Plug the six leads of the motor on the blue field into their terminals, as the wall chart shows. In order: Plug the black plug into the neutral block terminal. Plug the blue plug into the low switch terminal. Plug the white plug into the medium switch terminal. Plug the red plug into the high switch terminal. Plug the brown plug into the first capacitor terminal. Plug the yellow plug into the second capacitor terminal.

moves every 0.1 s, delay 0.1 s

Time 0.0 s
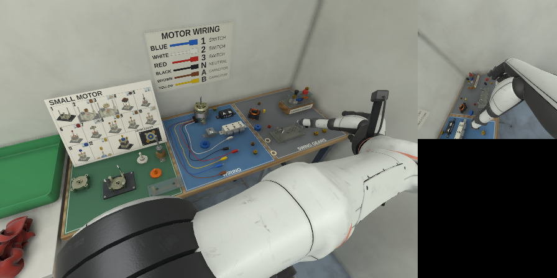C547 R592600363470549582595511528136t521485675i530648677m506649678r482650673l460647646e491542254

hold
B499497502
B496489508
B492477517
B489465525
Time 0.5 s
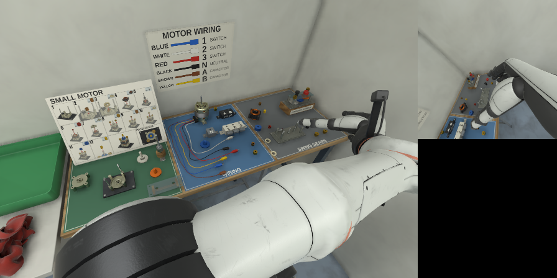C547 R592600363470549582595511528136t521484675i530648677m506649678r482650673l460647646e491542254

B487456532
B485449537
B483443541
B482440544
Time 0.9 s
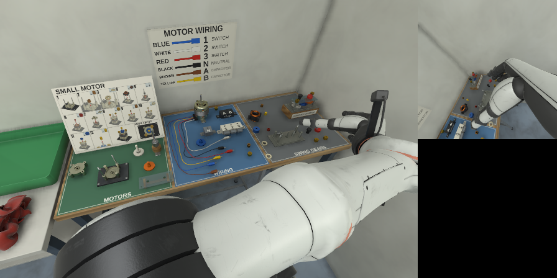C547 R592600363470549582595511528136t521484675i530648677m506649678r482650673l460647646e488542254

B482438546
B482439545
B483442542
B484447539
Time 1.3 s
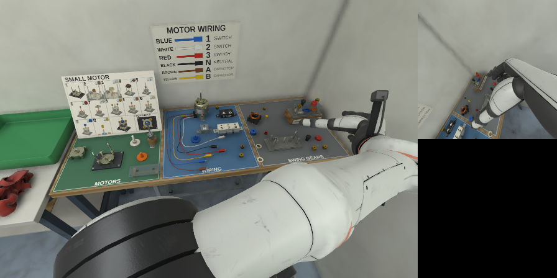C547 R592600363470549582595511528136t521484675i530648677m506649678r482650673l460647646e488542254

B486455533
B489465526
B492475519
B495486511
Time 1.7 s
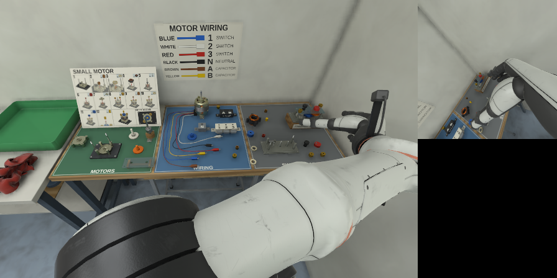C547 R592600363470549582595512528136t521484675i530648677m506649678r482650673l460647646e489542254

hold
hold
hold
hold
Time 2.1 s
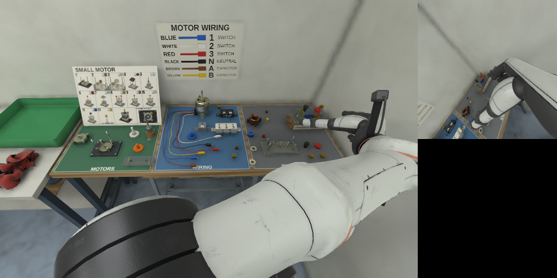C547 R592600363470549582595511528136t521484675i530648677m506649678r482650673l460647646e491542254

hold
Rm500499500
Ri498500500m500483501r500491501l500499501
Ri495500500m501438481r500454496l502475509
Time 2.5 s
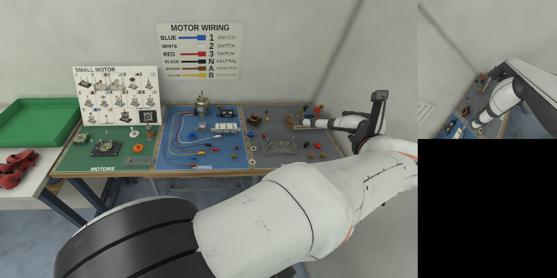C547 R592600363470549582595511528136t521485675i530648677m506648678r482649673l460647646e491542254

Ri493500499m502420447r502415462l507431500
Ri494500499m503441437r503426433l510414463
Rm502478456r503463432l506443435
Rm501495483r501493462l502482444
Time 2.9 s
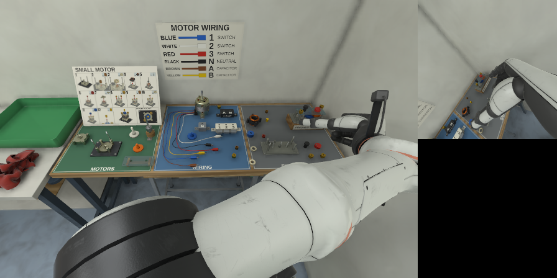C547 R592600363470549582595511528100t521484675i522648676m508563620r485559618l469560627e491542254

Rm500499492r501499488
Rm500500494r500500497
Rr500500498l501500497
hold
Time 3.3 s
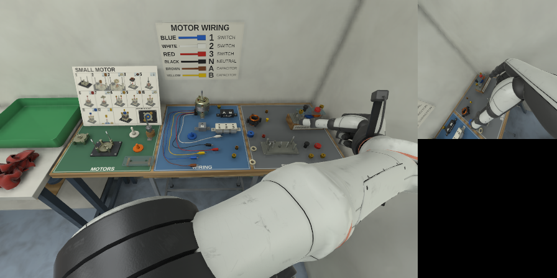C547 R592600363470549582595511528099t521484675i522648676m509562606r486557595l469555586e491542254

Rl501500499
hold
R500500501t500502501i500491502
R496501506498498498500t500507501i500485502
R491503513496496495500t500512501i500483501
R487505518495495494500t500513501i500487500
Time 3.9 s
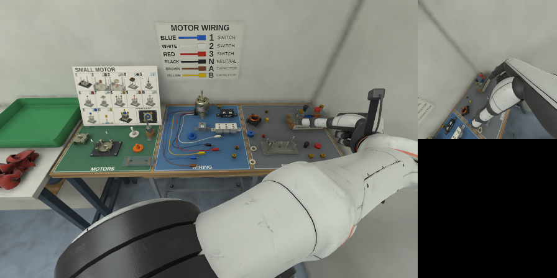C547 R590601365469552580595509531086t521490676i522633678m509562606r486557594l470555585e493542252

R489504514496496495500i500488500
Ri500486500
Rt500503498i500487500
Rt500509499i500487500
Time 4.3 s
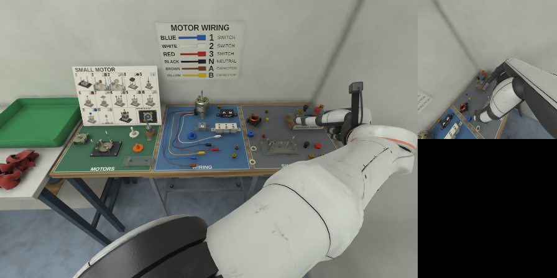C547 R587602368469556577594506534068t522500677i522618678m509562606r486557594l470555585e495542250

Rt500511500i500488500
Rt500512500i500488500
Rt500512500i500489500
Rt500512500i500489500
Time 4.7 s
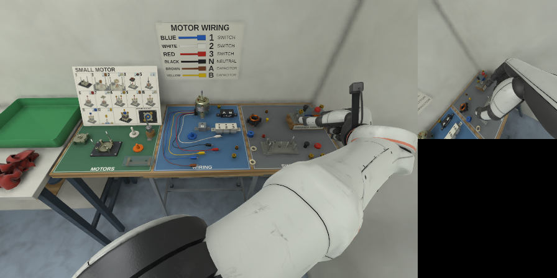C547 R587602368469556577594506534047t522514677i522602678m509562606r486557594l470555585e495542250

Rt500512500i500489500
Rt500511500i500489500
Rt500511500i500495500
Rt500512500i500496500
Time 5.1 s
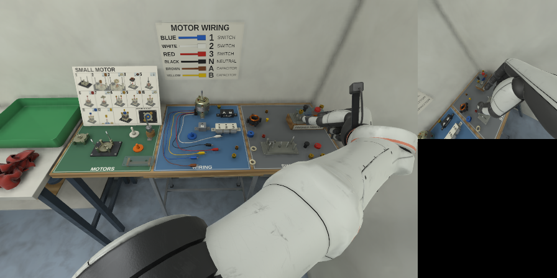C547 R587602368469556577594506534025t522528677i522589678m509562605r486557594l470555585e495542250

Rt500511500
Rt500512500
Rt500502499i500496499
Rt501514496i502484495m500500497r500501497l500501498
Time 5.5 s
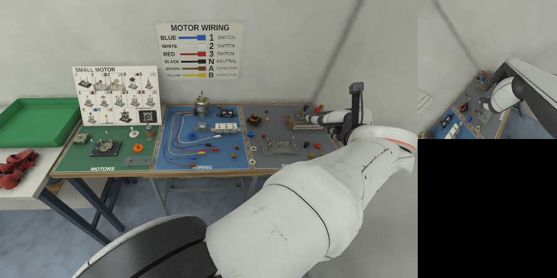C547 R587602368469556577594506534010t522543677i522586678m509562606r486557594l470555585e495542250

Rt500503500i500501500m500501500r500501500l501500500
R499501501498498500500t499501501m500500501l500500501
R498503502496495500500t499495502i499507502r500500501
R497506502494491501500t501511496i502488496m500500497r500500498l500500498
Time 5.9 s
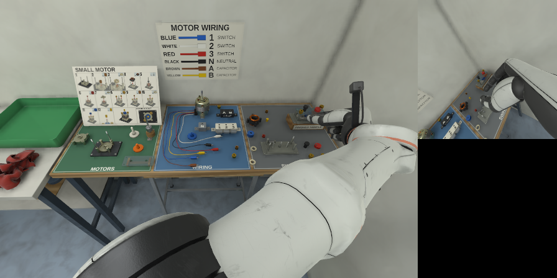C547 R587603368467558575593507536006t522546676i523585678m509562606r486557594l470556585e495542250

R496508502492488501500t500501500i500501500m500500499r500499500l501500500
R494509502490486501500m500500501r500500501
R492510503489486501500r500500501l500500501
R490510504488485502500i499503501
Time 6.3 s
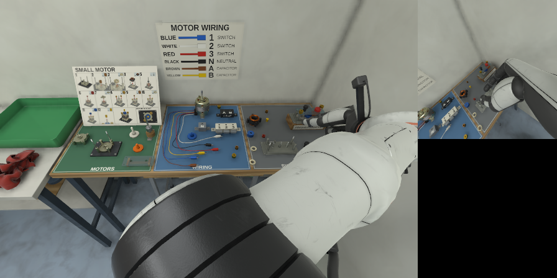C547 R583607369453567557584515552005t521547676i523585677m509562606r486557594l470556585e504537257

R488510505488485502500
R486510507488486501500
R484510508488486501500
R483511510487486500500
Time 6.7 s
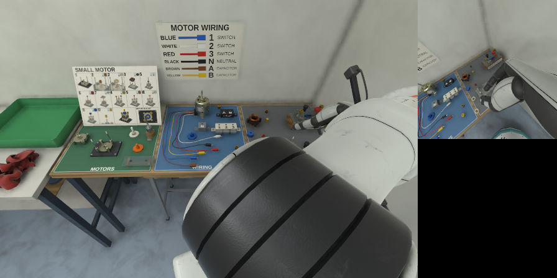C547 R577612370441574532570528565006t521547676i522586678m509562606r486557594l469556585e515534262

R482512511487486499500
R479512512488486498500
R478513513488487497500
R476514514487488496500
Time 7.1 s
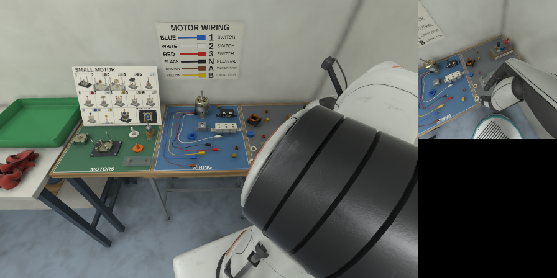C547 R569617373439579508559538572006t521547676i522586678m509562606r486557594l469556585e522533267

R475515514487488495500
R473515515488488493500
R473516515489488492500
R471517514489488491500
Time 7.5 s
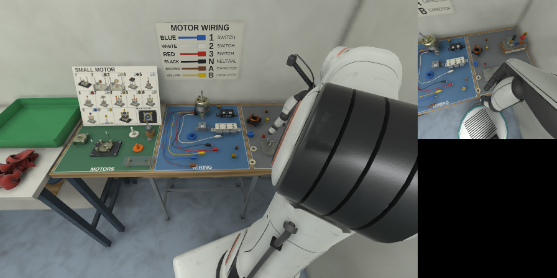C547 R558624378448583481549548573006t521547676i522586678m509562606r486557594l469556585e529533274

R471517514490489489500
R471517514492490488500
R470517514493490488500
R471518513494490487500
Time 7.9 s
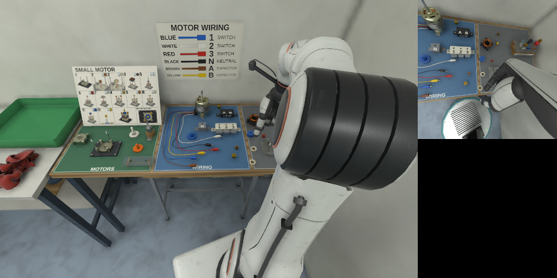C547 R545634383470586459545551573006t521547676i522586678m509562606r486557594l469556585e531534286

R471517512495490486500
R471517511496490485500
R472516512498490485500
R472516512499490485500
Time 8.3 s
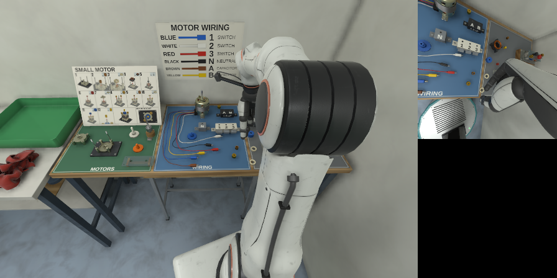C547 R535641389497587450545546577006t521547676i522586678m509562606r486557594l469556585e527536296

R473515511500489485500
R473514510502489485500
R473514510503490485500
R473514510504490486500
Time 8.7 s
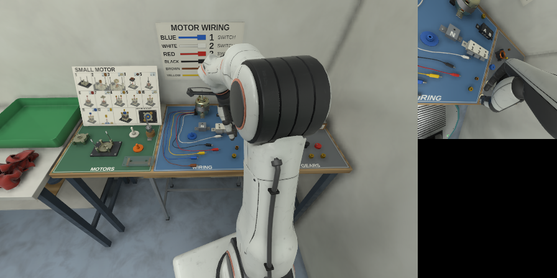C547 R526647393522585452542536583006t521547676i522586678m509562606r486557594l469556585e522538301

R472514511504489486500
R473513510505489486500
R474512510506489487500
R473512509507488488500
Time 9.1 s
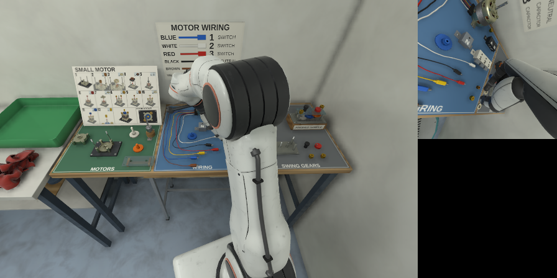C547 R515653399548580463534522591006t521547676i522586678m509562606r486557594l469556585e513542307

R473513509508488488500
R472515508508488489500
R473517508508487489500
R476519506508487491500
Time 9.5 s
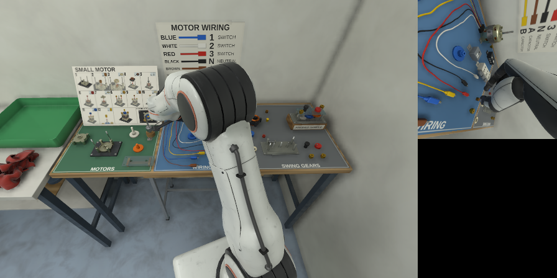C547 R502659405569571485517504599006t521547676i522586678m509562606r486557594l469556585e501547312

R480521504507489493500
R488520502504493495500
R495518501502496497500
R500510500501498500500
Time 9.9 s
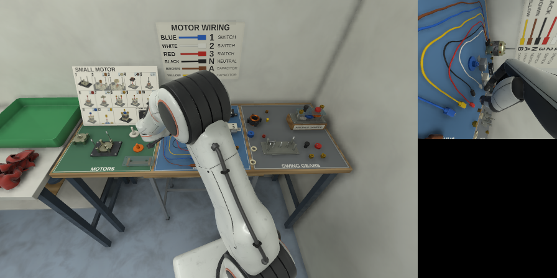C547 R496667407576565498506497600006t521547676i522586678m509562606r486557594l469556585e495551315

R502503499
hold
hold
hold
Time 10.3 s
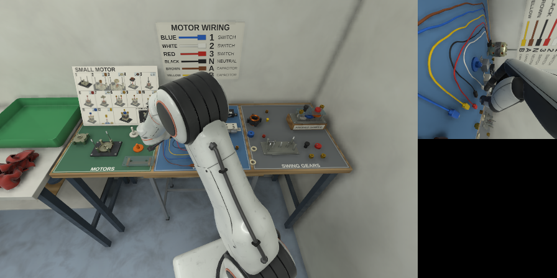C547 R496669407575566499505496600006t521547676i522586678m509562606r486557594l469556585e494552315

hold
hold
R502498499
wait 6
R504508498
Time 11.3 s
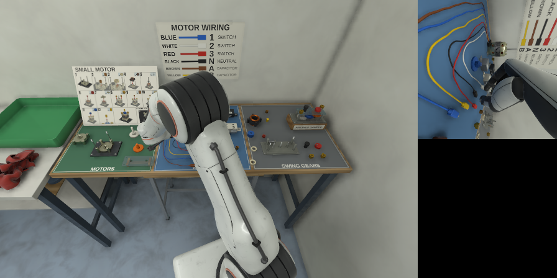C547 R497668407575566499505496600006t521547676i522586678m509562606r486557594l469556585e495552315

R507516497
R506517497
R503513498
R501509499
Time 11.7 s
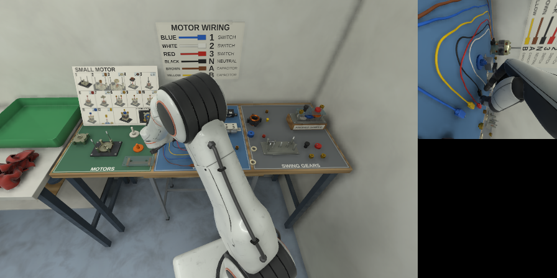C547 R499675407575566499505496600006t521547676i522586678m509562606r486557594l469556585e493554318

R500506500
R500503500501500500500
hold
hold
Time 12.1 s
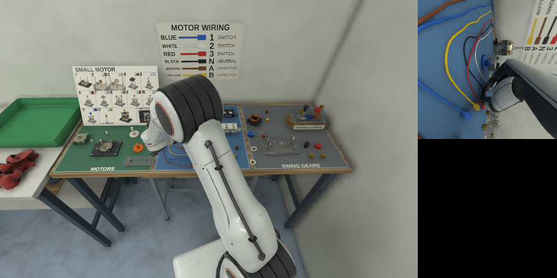C547 R498677407576565499505496600006t519546676i522586678m509562606r486557594l469556585e492555319

R502501499t503503500i500498500
Rt502505500i500496500
Ri500495500
Rt502505500i501494500
Rt502505500i501493500
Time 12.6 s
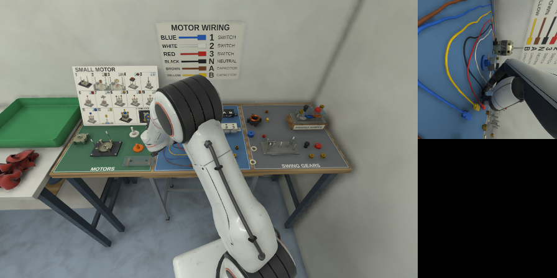C547 R498677407576565500504495600001t520550676i522583679m509562606r486557594l469556585e492555319

Ri501492499
Rt502501500i501495499
Rt502508497i502489496m500500498r500501498l501500498
Rt503515495i503483493m500499495r500500496l501501496
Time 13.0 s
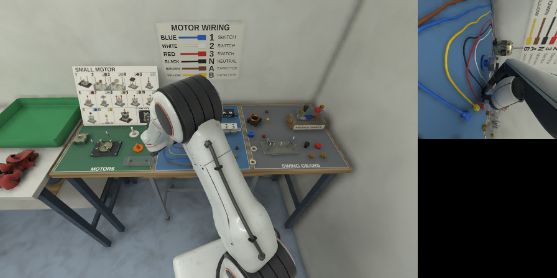C547 R498677407576565500504495600000t520551677i522581679m509562605r486557593l470556584e492555319

Rt504519494i504479492r500500496
R502502498499500500500t503518494m500500495r500500496l501501496
Rm500500495r500500496l501501497
Rr500501496l501501497
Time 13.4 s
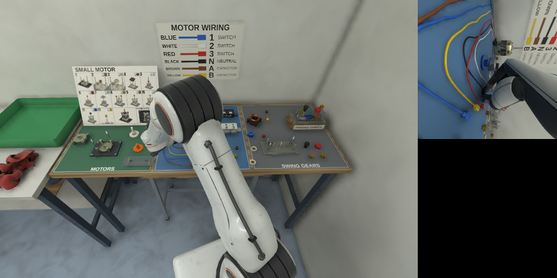C547 R498676407576565500504495600000t520553676i523580679m509562599r486557588l470557579e492555319

Rm500500496r500501496l500501497
Rm500500496r500501496l500501497
hold
Rm500500496r499501496l500501497
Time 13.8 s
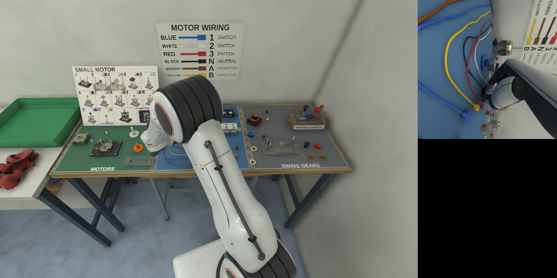C547 R498676407576565500504495600000t520553676i523580679m509562594r486558583l470558575e492555319

R502500498
R502493498499500501500m500501497r499502498l500501498
R502483500499499503500
R502473503498498508500t503515495i502482494m500502498r500502499l500500499
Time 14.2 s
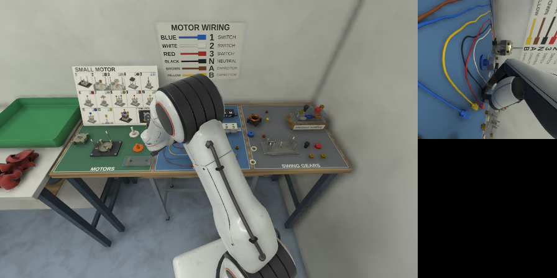C547 R499673407575566500504496600000t520553676i524580679m509563590r486560580l469560573e494553317

R502468506498497513500t503514495i502484494
R503469509497496517500t503516495i502482494
R503473510496496518500t503518494i503480493
R503476512497496518500i503481493
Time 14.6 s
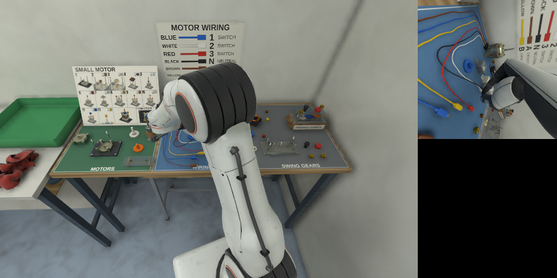C547 R498663410561579500499500600000t520552676i523579679m509564589r486561580l469559572e503545309

R503479513497496518500
R503482513497496519500
R503485514497496519500
R503487514497496518500
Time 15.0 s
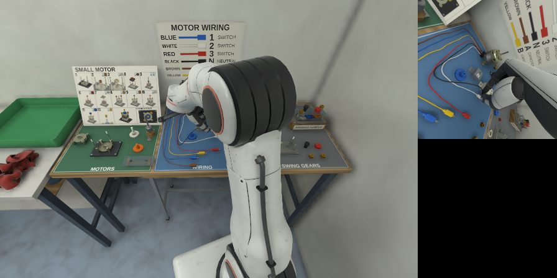C547 R498656416538593499493504600000t520552676i523579679m509564589r486561580l469559572e513540303

R503490513498496516500
R502493511498496515500
R502494510498497514500
R502496510498497513500
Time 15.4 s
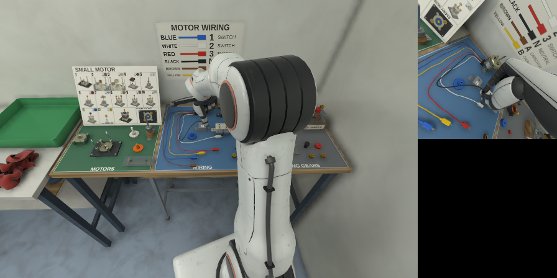C547 R497652421516599497485505599000t520552676i523579679m509564589r486561580l469559572e519539302

R502497509498497512500
R502498509498497512500
R502498510498497513500
R502500510497497515500
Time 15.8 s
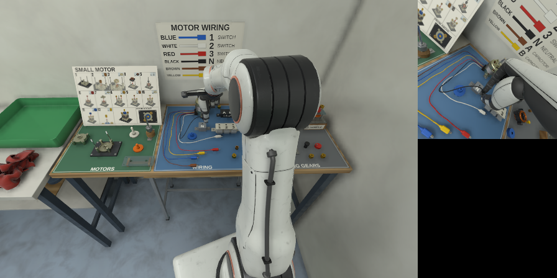C547 R497651426499600494480505598000t520552676i523579679m509564589r486561580l469559572e522540306

R502501512497496516500
R502502513497496517500
R501503513497496518500
R501506513497496519500
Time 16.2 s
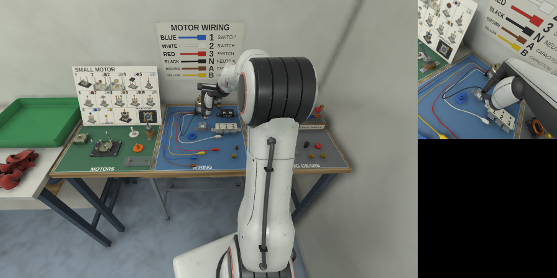C547 R496651432477597489473504596000t520552676i523579679m509564589r486561580l469559572e526544314

R502508513497496520500
R502511512497496519500
R502513511497496519500
R501516508497496517500
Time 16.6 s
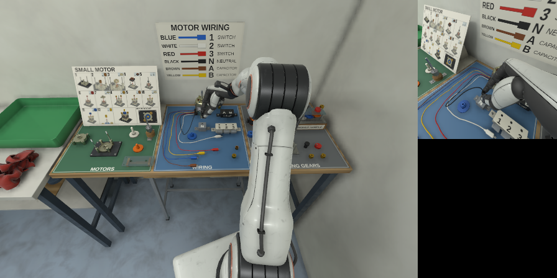C547 R496655438450585482466500594000t520552676i523579679m509564589r486561580l469559572e533555330

R501518506497497515500
R500517503498498510500
R500514500499499505500
R499507498500500502500
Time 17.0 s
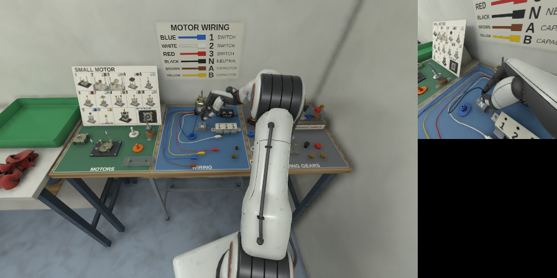C547 R495661440439576478462497593000t520552676i523579679m509564589r486561580l469559572e537563337

R499502498
Rt503513496i502487495
Rt503508498i501492497r500501499
hold
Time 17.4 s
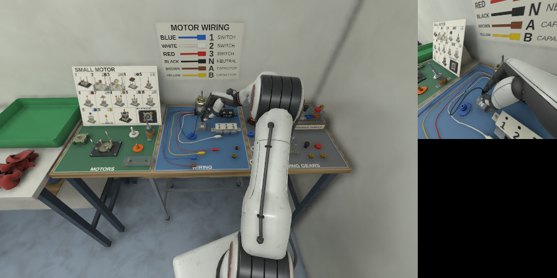C547 R495662440438575478463497593000t520552676i523580678m509564589r486561579l469559572e537564338

hold
R499499499
R498499499
hold
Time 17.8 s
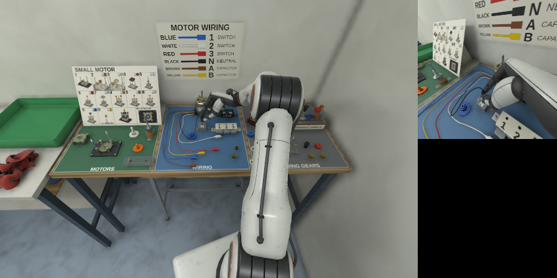C547 R495662440438575478463497593000t521551677i523580678m509564589r486561579l469559572e537564338

hold
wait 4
R502502500
R503505500
R502506500
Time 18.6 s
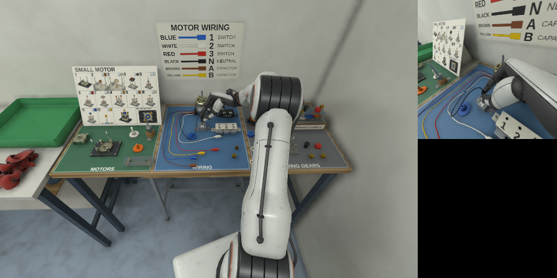C547 R495663440438575478463497593000t521551677i523580678m509564589r486561579l469559572e537565338

R500505499t501510497
R500505499
R500505499
hold
